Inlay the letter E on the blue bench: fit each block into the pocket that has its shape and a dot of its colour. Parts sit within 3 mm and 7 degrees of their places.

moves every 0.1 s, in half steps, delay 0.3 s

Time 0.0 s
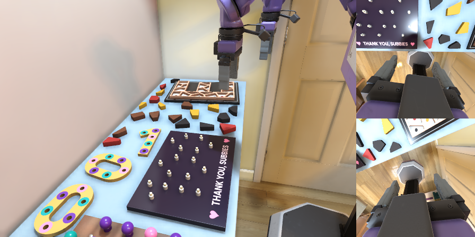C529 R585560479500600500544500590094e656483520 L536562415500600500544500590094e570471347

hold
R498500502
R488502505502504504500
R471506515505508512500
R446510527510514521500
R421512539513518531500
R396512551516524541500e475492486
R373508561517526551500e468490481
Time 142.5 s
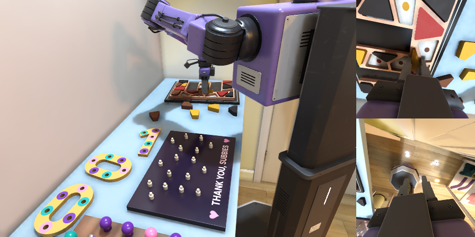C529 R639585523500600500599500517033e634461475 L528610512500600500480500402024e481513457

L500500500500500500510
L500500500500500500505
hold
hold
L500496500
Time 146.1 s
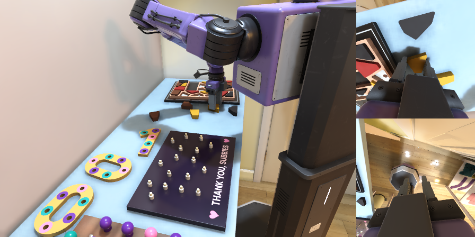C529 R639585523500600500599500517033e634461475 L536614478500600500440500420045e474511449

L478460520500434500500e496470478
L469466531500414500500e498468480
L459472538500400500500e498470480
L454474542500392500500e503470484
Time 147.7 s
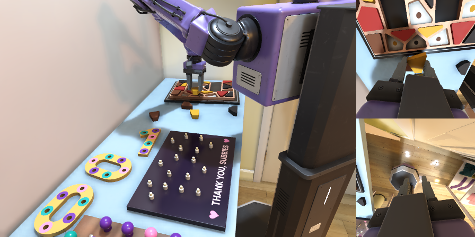C529 R639585523500600500599500517033e634461475 L514600499500600500591500458045e475496442

L452508544500388502500
L455514540500392500500
L465520531500408500500
L476522522502428500500
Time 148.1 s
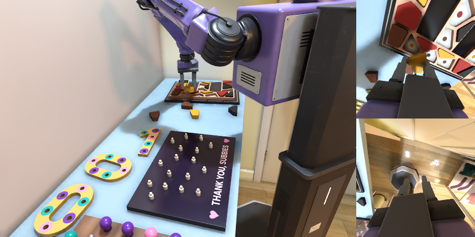C529 R639585523500600500599500517033e634461475 L506600506500600500599500515045e479494444

L487522513502454500500
L493518507
L498514502500490500500
hold
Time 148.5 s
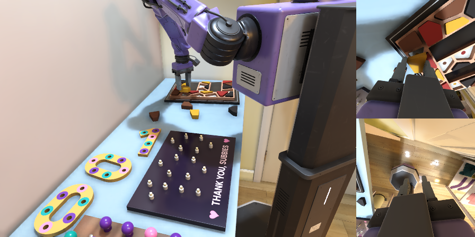C529 R639585523500600500599500517033e634461475 L500603511500600500579500561045e483494449

L500504500
hold
hold
hold
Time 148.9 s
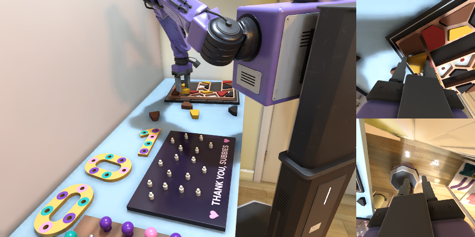C529 R639585523500600500599500517033e634461475 L500605512500600500576500565045e484495450

L500504498
L502508498
L502514498
L502516500
L500516500
L500514500
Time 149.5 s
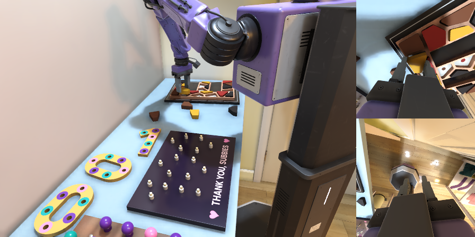C529 R639585523500600500599500517033e634461475 L500606512500600500576500565045e484495450

hold
hold
hold
hold
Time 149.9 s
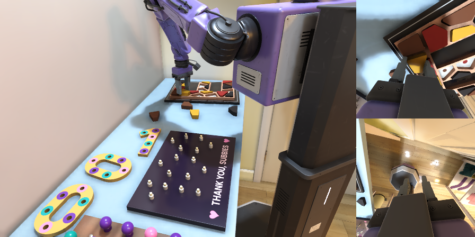C529 R639585523500600500599500517033e634461475 L500608512500600500576500565045e484496452

L500500500500500500510
L500500500500500500505
hold
hold
L500496500
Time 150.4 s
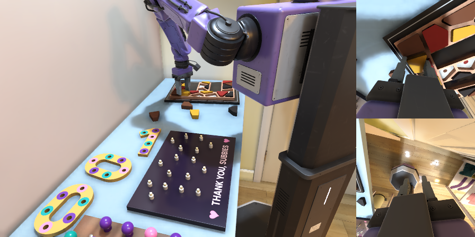C529 R639585523500600500599500517033e634461475 L500608512500600500576500565055e484496452

L500488500e495498492
L495476492500494500500e493488485
L484468473500482500500e487474469
L465464449500466500500e482458451
L442470417500448500500e476448432
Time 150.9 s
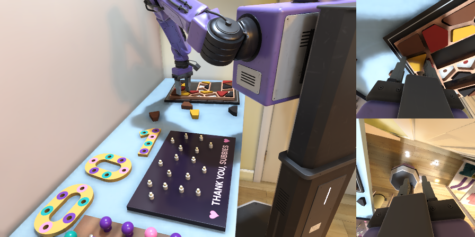C529 R639585523500600500599500517033e634461475 L500608512500600500576500565050e484496451

L426480392500434500523e475446418
L415490375500426500500e474448410
L412498367500422500500
L410502363498420498500
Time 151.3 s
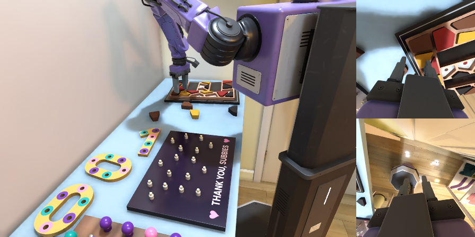C529 R639585523500600500599500517033e634461475 L496603506500600500567500574050e482491446

L410506365498420498500
L414512373498420500500e489472427
L424518386498424500500
L438526407498436500500
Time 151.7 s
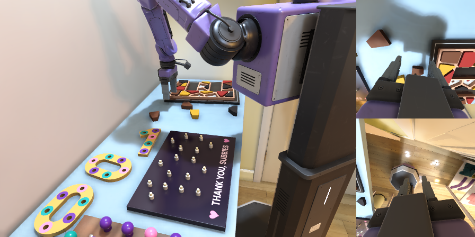C529 R639585523500600500599500517033e634461475 L481602485500600501528499596073e477482429

L454532434500452500500
L474536460
L486536481500486502500
L495530492
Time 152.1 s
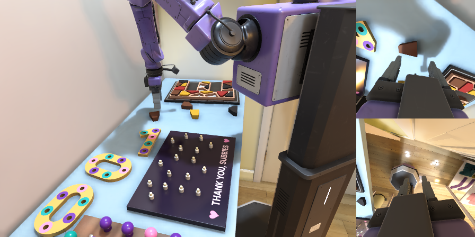C529 R639585523500600500599500517033e634461475 L471604469500600500494500600073e476480422

L498522498
hold
hold
hold
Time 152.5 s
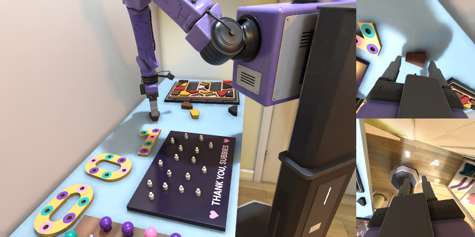C529 R639585523500600500599500517033e634461475 L468610464500600500482500598073e475482423

hold
L500512500500498500500
L500522498
L500522498
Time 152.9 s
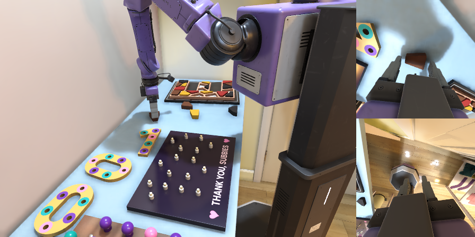C529 R639585523500600500599500517033e634461475 L468611464500600500482500598073e475482425

L500514500500498500460
L500506500500498500460
L500502500500500500460
L500500500500500500490
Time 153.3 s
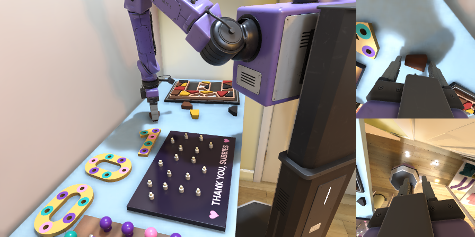C529 R639585523500600500599500517033e634461475 L468614464500600500481500598073e475484427

L500496500500500500490
L500478500500500500490
L504456502500502500500e505476465
L523442514500518500500
L549440528498536500500
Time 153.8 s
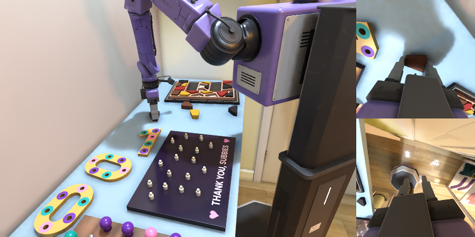C529 R639585523500600500599500517033e634461475 L468614464500600500480500598056e475484427

L585450551498562500500
L615460570498584500500e524488526
L638472584500598500500e524500546
L651480591500604498500e523512560
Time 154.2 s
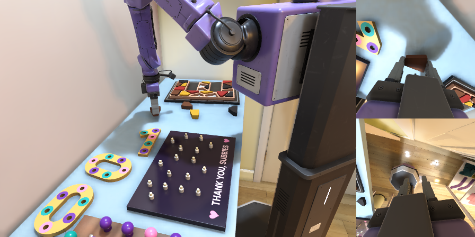C529 R639585523500600500599500517033e634461475 L470607466500600500487500599056e477480423

L655484593500608498500e527518574
L657486594500608498500e529526582
L659488596502608498500e534532585
L659490596502608498500e538540589
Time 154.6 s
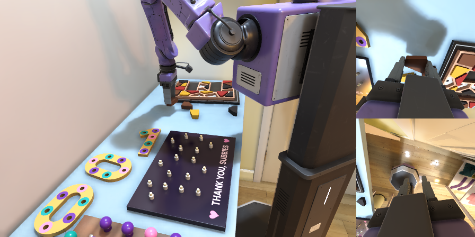C529 R639585523500600500599500517033e634461475 L488602477499600499532501595055e481479429

L653496593502608498500e540548589
L642504586500604498500e538554585
L619516570500590498500
L591526552502570498500
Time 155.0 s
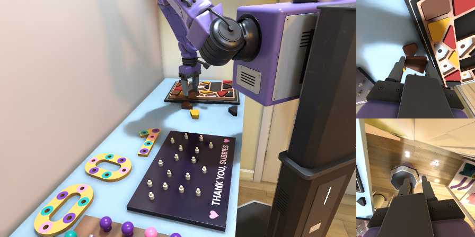C529 R639585523500600500599500517033e634461475 L514600493499600499582501557055e488484445

L557528533502546498500
L530526517
hold
L502510502
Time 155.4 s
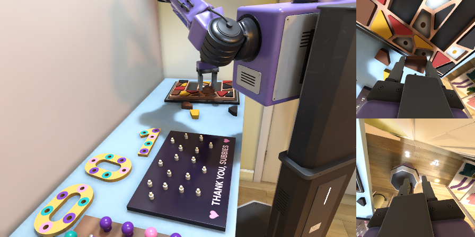C529 R639585523500600500599500517033e634461475 L531601502499600499598501518055e492490454

hold
hold
hold
hold
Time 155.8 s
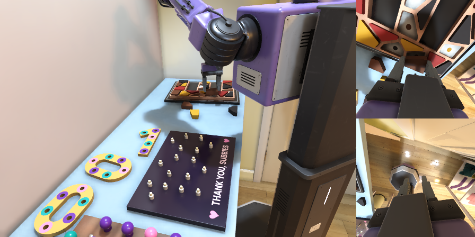C529 R639585523500600500599500517033e634461475 L535605505500600500600500507055e494494457

L498504502506496499500
L499508506510494499500
L499512506
L498514504
L500516502
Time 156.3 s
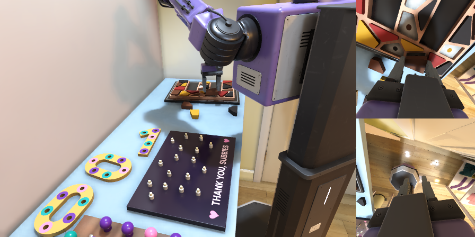C529 R639585523500600500599500517033e634461475 L534605505500600501600500508055e494494457

L500516500502500500500
hold
hold
hold
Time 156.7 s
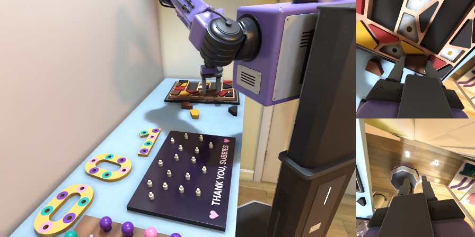C529 R639585523500600500599500517033e634461475 L534607506500600504600499510055e495493457

hold
L500500500500500500510
L500500500500500500505
hold
hold
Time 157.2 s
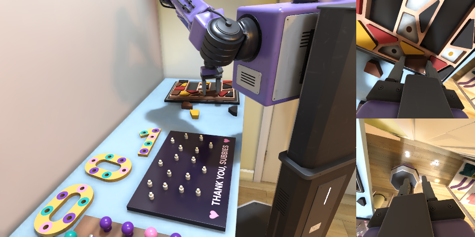C529 R639585523500600500599500517033e634461475 L534608506500600505600499510055e495494458

L500498498498500500500
L500488498494500501500
L493478493490502501500
L474470478490510501500e466494475
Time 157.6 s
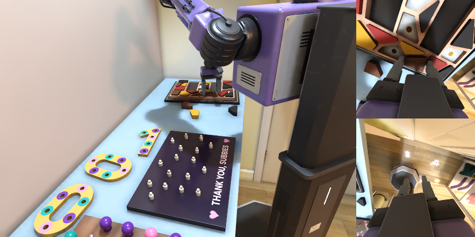C529 R639585523500600500599500517033e634461475 L534608506500600505600499510060e495494458

L446468461494520501500e442488453
L410474438496534500500e415488425
L384484420498544500509e399492405
L374500413498550500500e396504395
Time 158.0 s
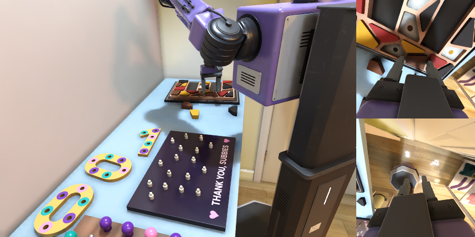C529 R639585523500600500599500517033e634461475 L533606505500600501600500509060e494494457

L380512414500550500500e404516396
L401524428500544500500e424524414
L427532446500534500500e444526439
L457536468e469524473
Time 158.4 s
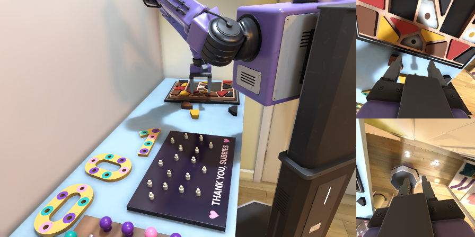C529 R639585523500600500599500517033e634461475 L516603493500600500599500486069e476493440

L478536484e486522497
L491530493498504502500
L496522498
hold
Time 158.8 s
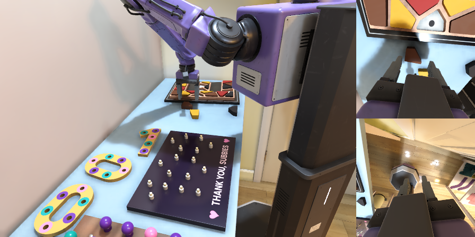C529 R639585523500600500599500517033e634461475 L505607485501600501595500469069e470496433

L500506500
hold
hold
hold
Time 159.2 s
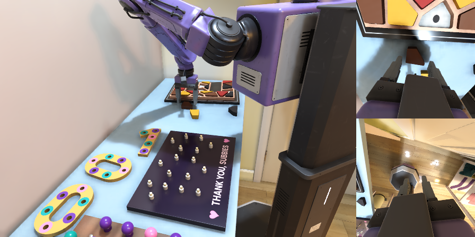C529 R639585523500600500599500517033e634461475 L504611485500600500595500468069e469498435

L500516500
L500528500
L500528500
hold
L500508502
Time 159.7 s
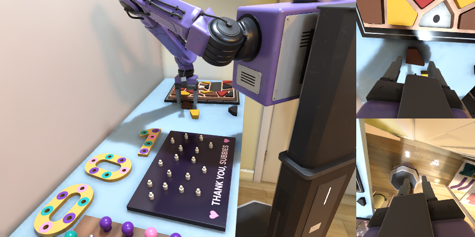C529 R639585523500600500599500517033e634461475 L504611485500600500595500468069e470498435

hold
hold
L500500500500500500460
L500500500500500500460
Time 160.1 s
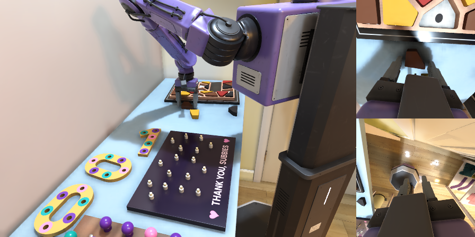C529 R639585523500600500599500517033e634461475 L504615485500600500595500468069e470500437

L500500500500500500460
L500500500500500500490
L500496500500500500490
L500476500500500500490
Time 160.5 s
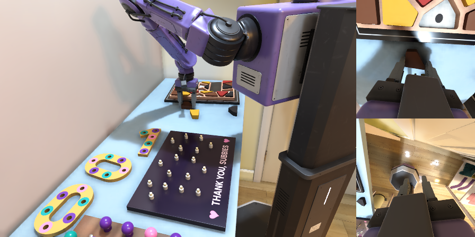C529 R639585523500600500599500517033e634461475 L504615485500600500595500468053e470500437

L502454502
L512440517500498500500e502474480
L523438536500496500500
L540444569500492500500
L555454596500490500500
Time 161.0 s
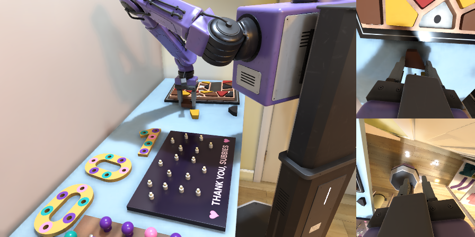C529 R639585523500600500599500517033e634461475 L504611485500600500595500468054e470498436

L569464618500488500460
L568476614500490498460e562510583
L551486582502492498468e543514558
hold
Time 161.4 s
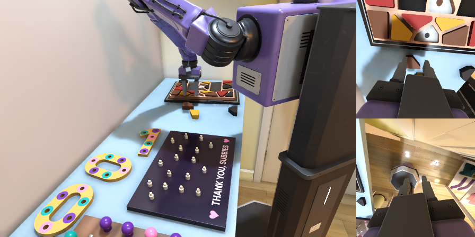C529 R639585523500600500599500517033e634461474 L510603495499600500596501471043e474495439

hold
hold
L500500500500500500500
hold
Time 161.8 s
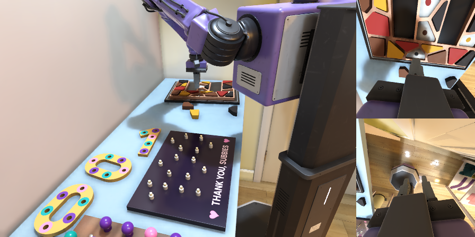C529 R639585523500600500599500517033e634461475 L517601507500600500597500476000e482496449

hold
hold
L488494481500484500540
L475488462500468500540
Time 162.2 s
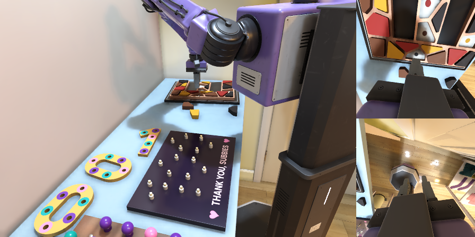C529 R639585523500600500599500517033e634461475 L518601507500600500597500476000e482496449

L456494436500444500540
L444504417500426500524e477460440
L439520405500414500500e479464440
L442530407500410500500
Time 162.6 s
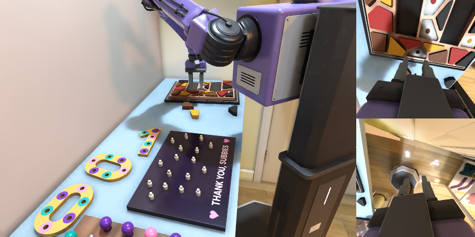C529 R639585523500600500599500517033e634461475 L516600505500600500599500484049e481495448

L451536422500422500500
L463538443500438500500
L479540466500462500500
L488540483498480500500
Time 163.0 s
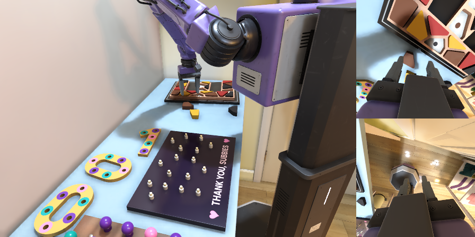C529 R639585523500600500599500517033e634461475 L507603491500600500596500527063e478489439

L495534492
L498524498
L500514498
hold
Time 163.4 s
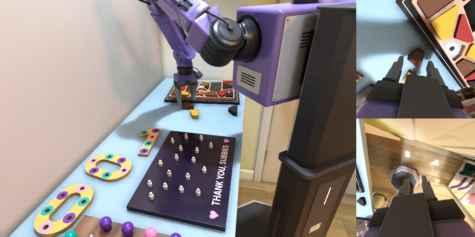C529 R639585523500600500599500517033e634461474 L503609486500600500588500547063e479488439

hold
hold
L500512500e494510505
L500522500
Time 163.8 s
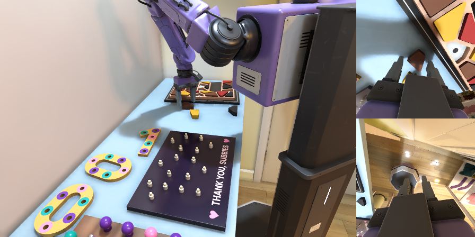C529 R639585523500600500599500517033e634461474 L503611485500600500588500547063e479489440

L500522500502498500500
hold
L500506500
L502502500500500500500
hold
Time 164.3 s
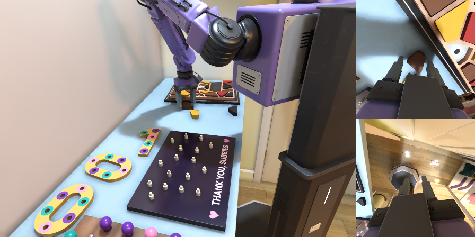C529 R639585523500600500599500517033e634461474 L503613485500600500588500547063e479491442

L500500500500500500460
L500500500500500500460
L500500500500500500460
hold
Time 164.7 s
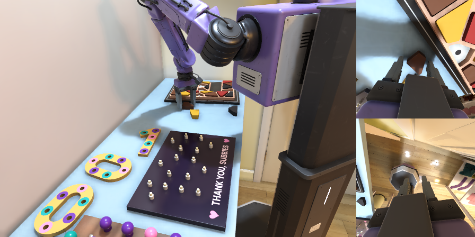C529 R639585523500600500599500517033e634461475 L503614485500600500588500548063e479491442

hold
L500500500500500500460
L500496500500500500490
L500476498500500500490
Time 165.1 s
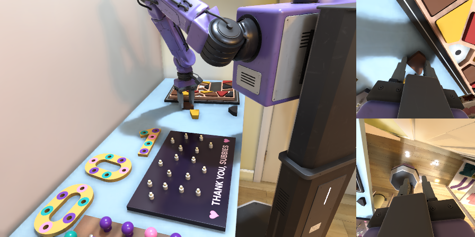C529 R639585523500600500599500517033e634461475 L503614485500600500588500548045e479491442

L502454502500500500490
L510440517
L521438538
L538446571e520496518
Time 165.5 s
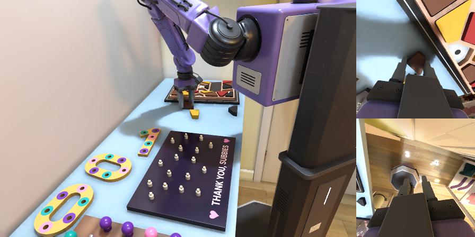C529 R639585523500600500599500517033e634461475 L503613485500600500588500548045e479491442

L555452602e532508545
L567464623500502500500
L574474632
L574486632
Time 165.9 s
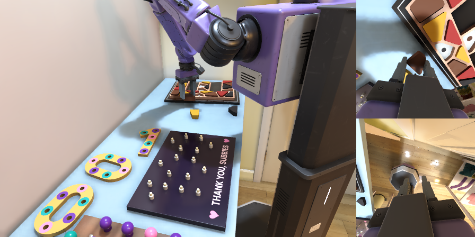C529 R639585523500600500599500517033e634461475 L506604491500600500588500548045e480487440

L571498622502502498500
L557514601e548554568
L543526577
L526530548
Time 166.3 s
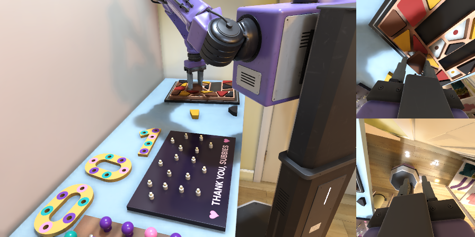C529 R639585523500600500599500517033e634461474 L517600511499600499588501547045e488491451

L512526525
hold
hold
hold
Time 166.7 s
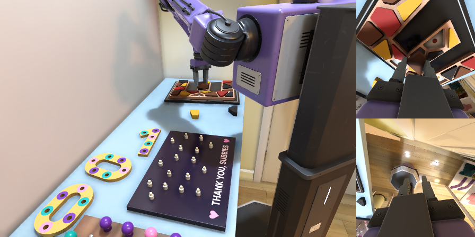C529 R639585523500600500599500517033e634461474 L523603522500600500588500547045e495498460

hold
L500502498
L500506498
L500510498
L500514500
L500516500
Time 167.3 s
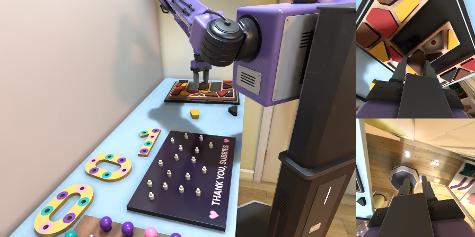C529 R639585523500600500599500517033e634461474 L524605523500600500588500547045e496500461

L500516500
L500514500
hold
hold
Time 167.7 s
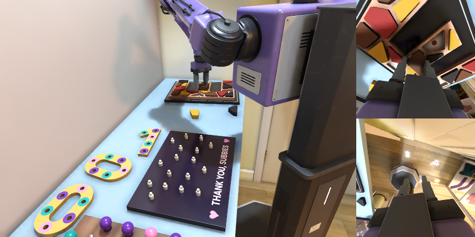C529 R639585523500600500599500517033e634461474 L524607523500600500588500547045e496501462

hold
hold
L500500500500500500510
L500500500500500500505
